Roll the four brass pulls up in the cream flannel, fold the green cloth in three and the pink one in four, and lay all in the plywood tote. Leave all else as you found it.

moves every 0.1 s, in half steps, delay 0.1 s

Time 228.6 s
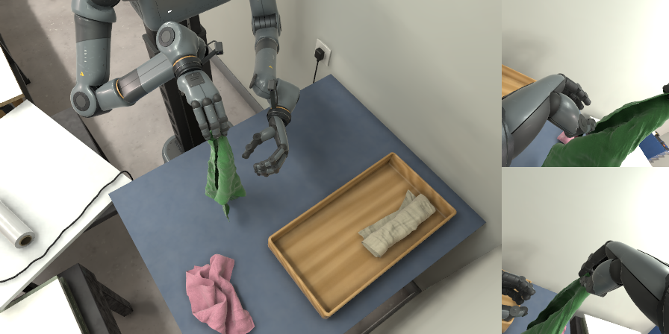C560 R478673375523581446531441425000t516545621i524556624m506557623r487553621e388702425 L498706377423514438438500578025t517473622i525433624m506431624r485429621e509715513

Lm500498501
hold
hold
L496498496
L490494494e502500494
L484492491e507498493
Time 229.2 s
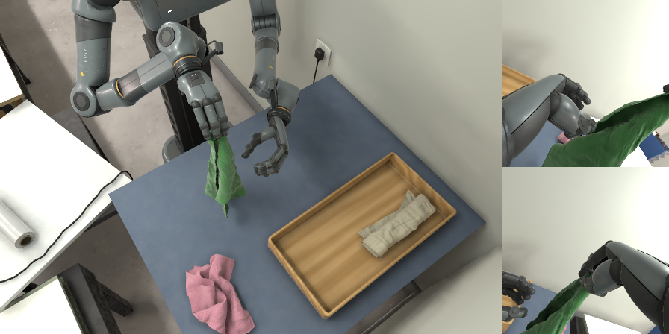C560 R478673375523581446531441425000t516545621i524556624m506557623r487553621e388702425 L498706376423514438438499578032t517477623i526429624m506429625r485429621e509715513

L479490487e502496489
L476492484499500501500e496496486
L475496486e491498486
L474498485e484500485
L472498483e475500483
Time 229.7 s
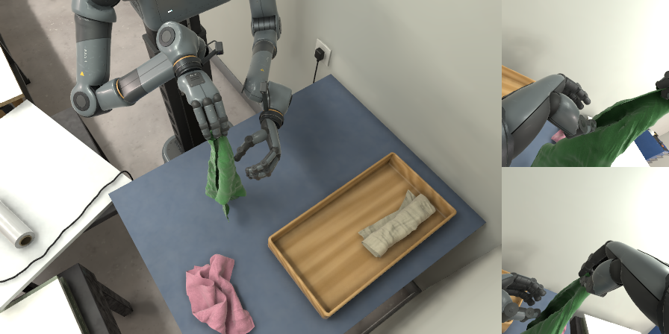C560 R478673375523581446531441425000t516545621i524556624m506557623r487553621e388702425 L492705372423514438438500578032t517477623i526429624m506429625r485429621e507715509

L474498485e474500485
L477500487e479498487
L487504491e488498492
L496510496e497500497
L501518499e503500500
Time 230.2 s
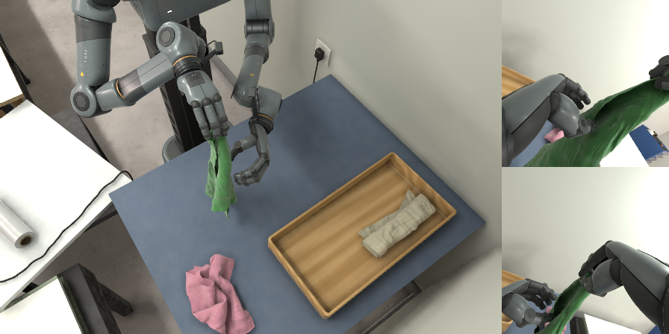C560 R478673375523581446531441425000t516545621i524556624m506557623r487553621e388702425 L486705369423514438438500578032t517477623i526429624m506429625r485429621e503714506

L503528497e506500500
L503532497e508498499
L501532496e508498499
L501530496e507498498
L503528497e507500498
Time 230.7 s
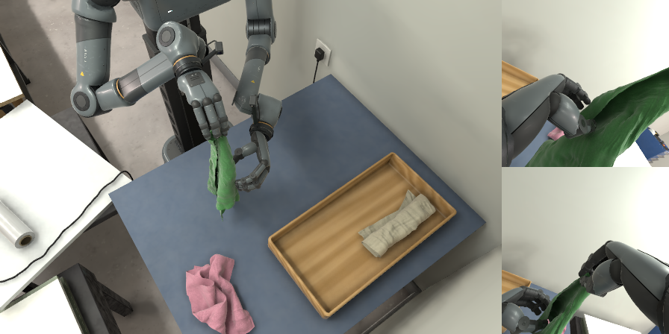C560 R478673375523581446531441425000t516545621i524556624m506557623r487553621e388702425 L486713368423514438438500578032t517477623i526429624m506429625r485429621e505714506

L501528499e508500499
L503528497e510498498
L504524498e508498497
L503522500e507498498
L501518499e505498497
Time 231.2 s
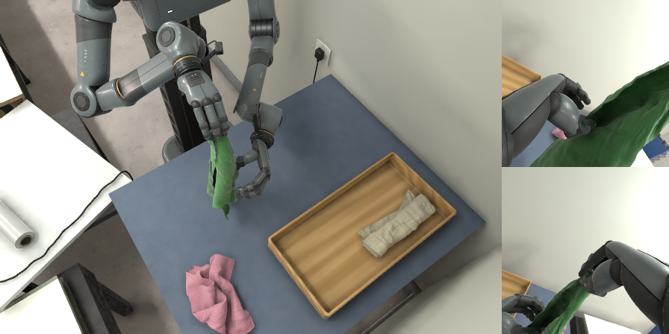C560 R478673375523581446531441425000t516545621i524556624m506557623r487553621e388702425 L487720367423514438437500578032t517477623i526429624m506429625r485429621e507714505

L501512499e504498498
Le501500499
hold
hold
hold
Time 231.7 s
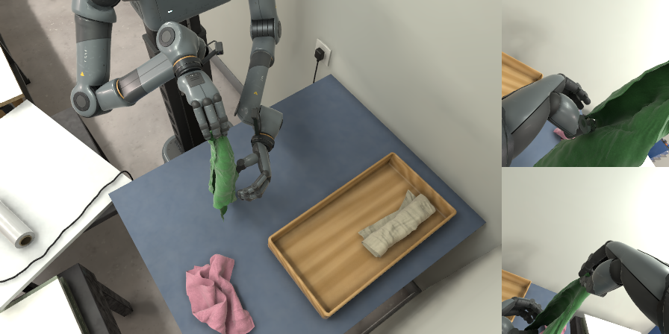C560 R478673375523581446531441425000t516545621i524556624m506557623r487553621e388702425 L487722367423514438437500578032t517477623i526429624m506429625r485429621e508714505

hold
hold
hold
hold
hold
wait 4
